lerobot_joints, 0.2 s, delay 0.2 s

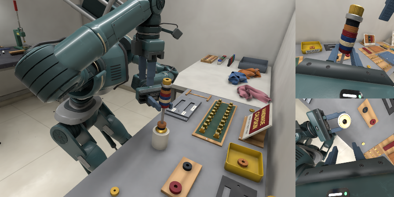R joints 130 61 -87 118 -52 113 -153, 305 -252 282, 0 0 -100, 62 -78 -1, 46. L joints 68 2 -89 118 -12 -65 -102, 366 -219 177, 64 -77 -4, -77 -64 1, 35. Torso joints 277. Base. Camera 412 -758 478, -17 87 -46, 98 22 5
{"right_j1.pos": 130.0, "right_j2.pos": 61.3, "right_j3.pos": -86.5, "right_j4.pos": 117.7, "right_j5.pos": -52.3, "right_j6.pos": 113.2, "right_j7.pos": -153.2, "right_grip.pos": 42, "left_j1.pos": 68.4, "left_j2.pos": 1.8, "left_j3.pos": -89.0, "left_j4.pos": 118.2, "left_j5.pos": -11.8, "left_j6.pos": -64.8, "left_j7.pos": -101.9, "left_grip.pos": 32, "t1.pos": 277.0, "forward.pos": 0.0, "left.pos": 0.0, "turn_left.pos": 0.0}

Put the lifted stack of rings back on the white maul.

{"right_j1.pos": 130.0, "right_j2.pos": 61.3, "right_j3.pos": -86.5, "right_j4.pos": 117.7, "right_j5.pos": -52.3, "right_j6.pos": 113.2, "right_j7.pos": -153.2, "right_grip.pos": 42, "left_j1.pos": 65.5, "left_j2.pos": 2.5, "left_j3.pos": -90.9, "left_j4.pos": 117.4, "left_j5.pos": -18.4, "left_j6.pos": -62.9, "left_j7.pos": -99.6, "left_grip.pos": 0, "t1.pos": 277.1, "forward.pos": 0.0, "left.pos": 0.0, "turn_left.pos": 0.0}
